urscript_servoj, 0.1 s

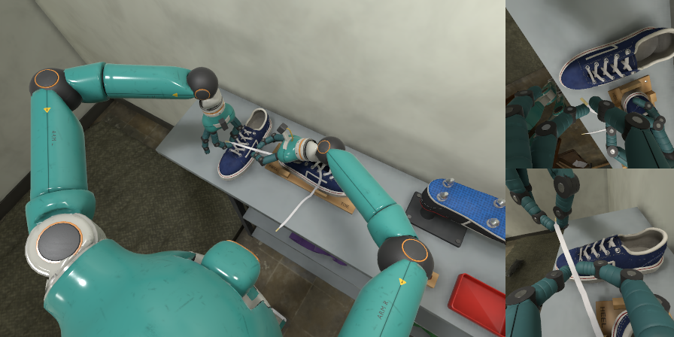R joints 77 25 -75 67 131 -41 30, 486 157 899, -10 85 -51, 99 2 -16, 30, tips 0 -32 145, 12 -8 133, -12 37 146. L joints 89 72 -85 107 -81 71 24, 443 236 940, 0 -11 -99, 89 -46 5, 30, tips 0 8 145, 12 -72 146, -12 -7 145. Torso joints 484. Base. Camera 144 -131 1693, 31 31 -90, 54 -84 -10
servoj([1.3366, 0.4318, -1.3092, 1.1691, 2.2936, -0.7127, 0.5212]) # right
rq_move(195) # right
set_thumb([0.000, -0.032, 0.145]) # right
set_index([0.012, -0.008, 0.133]) # right
set_middle([-0.012, 0.037, 0.146]) # right
servoj([1.5592, 1.2628, -1.4768, 1.8702, -1.4115, 1.2475, 0.4255]) # left
rq_move(194) # left
set_thumb([0.000, 0.008, 0.145]) # left
set_index([0.012, -0.072, 0.146]) # left
set_middle([-0.012, -0.007, 0.145]) # left
set_torso([0.484])
set_base([0.000, 0.000, 0.0000])

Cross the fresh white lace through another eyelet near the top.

servoj([1.3345, 0.4293, -1.3090, 1.1663, 2.2920, -0.7120, 0.5199]) # right
set_thumb([0.000, -0.031, 0.146]) # right
set_middle([-0.012, 0.038, 0.146]) # right
rq_move(195) # left
set_thumb([0.000, 0.008, 0.144]) # left
set_index([0.012, -0.073, 0.146]) # left
set_middle([-0.012, -0.007, 0.146]) # left
set_base([0.000, 0.000, -0.0001])
